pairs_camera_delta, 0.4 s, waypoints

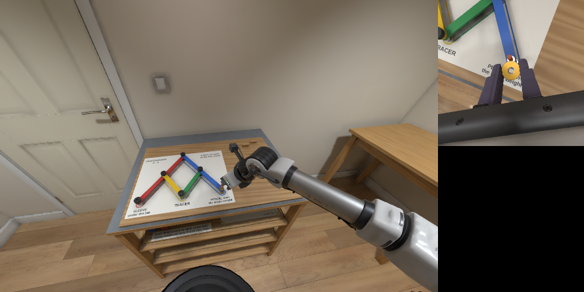R 31 132 567, -36 40 84, 75 -41 52, 24. Base. Camera 1372, 0 -79 -62

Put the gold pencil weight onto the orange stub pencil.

position x=-10 y=-5 z=+9 rotation rx=+0.0 ry=+0.4 rz=+0.4 grip=-6 | base forward=+0 left=+0 turn_left=+0.0
